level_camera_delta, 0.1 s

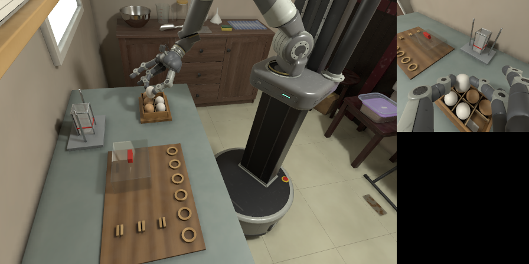R -159 527 848, -53 57 -63, -77 -1 64, 27, tips 0 -27 176, 30 95 176, 0 24 178, -30 95 176. Base. Camera 676, 5 67 74, 100 -7 0

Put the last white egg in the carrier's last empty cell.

R504507551500493500485t500510497i500501500m500484495r500501500 B500500500
